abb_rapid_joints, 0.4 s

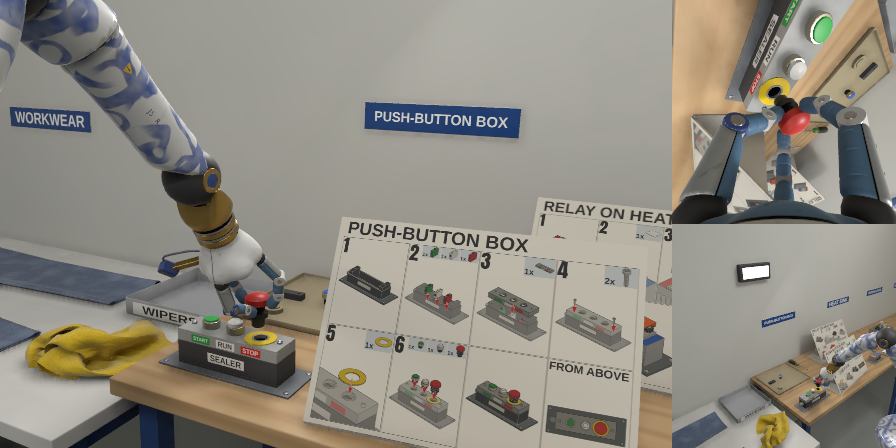R joints -17 30 -21 109 18 12 -7, 622 -29 126, 50 -11 -86, 85 -11 51, 27, tips 0 -8 146, 26 14 146, -24 13 146. Torso joints 581. Base. Camera -194 -400 468, 93 28 -23, 29 -96 3
MoveAbsJ [-16.9,30.4,-21.3,109.4,17.7,12.3,-7.1], vmax, fine, tool0;
g_MoveTo 27.4;
Set_thumb [0.0,-8.5,145.5];
Set_index [25.8,13.6,146.3];
Set_middle [-23.9,13.4,146.3];
Set_torso [581.0];
Set_base [0.0,0.0,0.0];

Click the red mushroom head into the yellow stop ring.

MoveAbsJ [-14.2,31.1,-18.1,111.0,19.3,8.9,-7.7], vmax, fine, tool0;
g_MoveTo 12.5;
Set_thumb [0.0,1.5,140.4];
Set_index [0.5,4.8,135.3];
Set_middle [0.8,5.0,135.2];
Set_base [0.2,0.0,0.0];
